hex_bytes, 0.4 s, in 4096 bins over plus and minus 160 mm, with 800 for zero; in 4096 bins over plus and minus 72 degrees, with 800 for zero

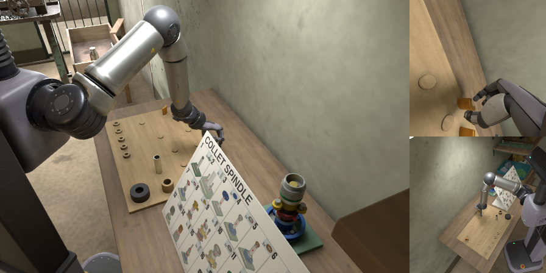R 30 679 794, 17 94 -30, 88 -1 48, 13, tips 13 21 104, 13 57 106, 5 36 62, -8 33 56. Base. Camera 730, -1 62 78, 100 1 0

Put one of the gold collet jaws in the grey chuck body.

8037FD8078037FD7FEE2880083D7F98017BF800800800800800800800800800800
